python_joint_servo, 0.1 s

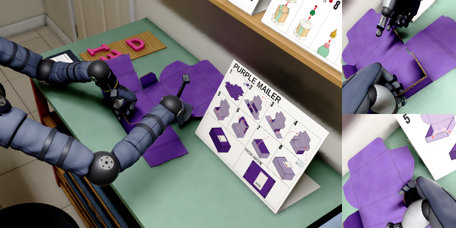R joints 55 35 -57 74 80 -51 80, 666 -107 84, -2 91 -42, 75 -27 -60, 42, tips 15 9 124, 16 89 125, 6 44 74, -10 40 66, -22 39 60. L joints 44 1 -55 96 16 -105 58, 493 -56 49, -20 -1 -98, -98 0 20, 0, tips 15 -34 123, 21 -45 122, 3 -46 122, -12 -46 120, -28 -49 109. Torso joints 682. Base. Camera 96 -1261 1182, 33 67 -67, 90 -44 -1
right.servo_j([0.968, 0.614, -0.987, 1.298, 1.400, -0.897, 1.401])
right.gripper.move(0.042)
right.move_thumb(0.015, 0.009, 0.124)
right.move_index(0.016, 0.089, 0.125)
right.move_middle(0.006, 0.044, 0.074)
right.move_ring(-0.010, 0.040, 0.066)
right.move_little(-0.022, 0.039, 0.060)
left.servo_j([0.762, 0.015, -0.956, 1.668, 0.277, -1.828, 1.011])
left.gripper.move(0.000)
left.move_thumb(0.015, -0.034, 0.123)
left.move_index(0.021, -0.045, 0.122)
left.move_middle(0.003, -0.046, 0.122)
left.move_ring(-0.012, -0.046, 0.120)
left.move_little(-0.028, -0.049, 0.109)
torso.move(0.682)
base.move(0.000, 0.000, 0.000)

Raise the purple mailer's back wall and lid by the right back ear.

right.servo_j([0.893, 0.675, -0.935, 1.394, 1.461, -0.839, 1.347])
right.gripper.move(0.039)
right.move_index(0.015, 0.083, 0.125)
left.servo_j([0.745, 0.018, -0.971, 1.644, 0.269, -1.804, 1.014])
left.move_thumb(0.020, -0.072, 0.104)
left.move_index(0.019, -0.032, 0.115)
left.move_middle(0.005, -0.041, 0.119)
left.move_ring(-0.011, -0.043, 0.119)
left.move_little(-0.028, -0.050, 0.109)
torso.move(0.681)
